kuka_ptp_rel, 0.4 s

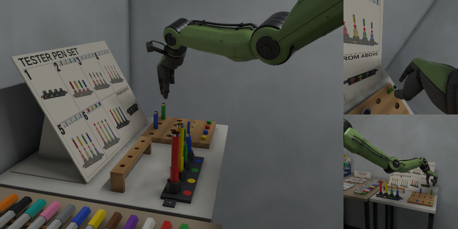R joints 42 32 47 -63 40, 617 -548 960, 1 -1 -100, 55 -84 2, 14, tips 15 26 125, 15 67 126, 7 43 74, -10 40 66. Torso joints 812. Camera 269 366 1208, 31 -90 -31, -94 -34 3

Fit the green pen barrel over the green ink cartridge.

PTP_REL {A1 2.63, A2 -1.09, A3 -11.94, A4 10.94, A5 -3.30}
GRIP(14.4)
